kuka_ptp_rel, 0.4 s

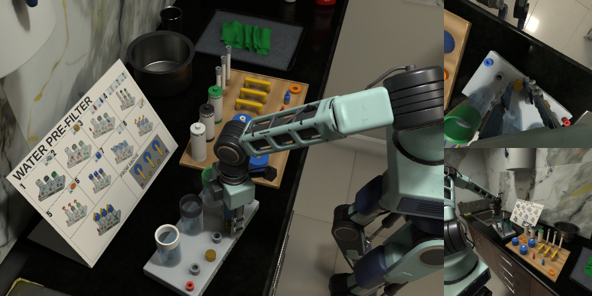R joints -67 51 -54 105 52 53 135, 459 228 60, 0 0 -100, -56 83 0, 34. Torso joints 407. Base. Camera 370 883 1082, 11 -65 -75, -98 -17 0

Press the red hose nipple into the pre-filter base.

PTP_REL {A1 -0.75, A2 -1.45, A3 -1.14, A4 0.19, A5 -1.35, A6 0.92, A7 0.60}
